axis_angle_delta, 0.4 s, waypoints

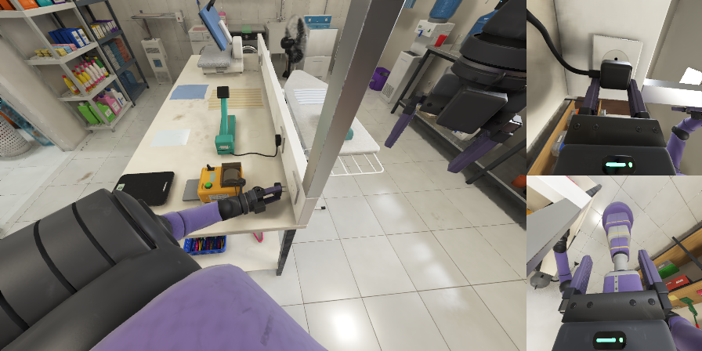R 367 2 1294, 0 0 -100, 0 -100 0, 68. L 366 233 978, 86 -50 0, 1 0 100, 39. Camera 83 53 1453, 50 42 -76, 64 -77 0

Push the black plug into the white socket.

right position: 0.0 0.0 0.0; rotation: 0.71 -0.70 0.01 0.1
left position: 0.4 -0.4 0.0; rotation: 0.11 -0.99 -0.09 0.4; gripper: 0.1
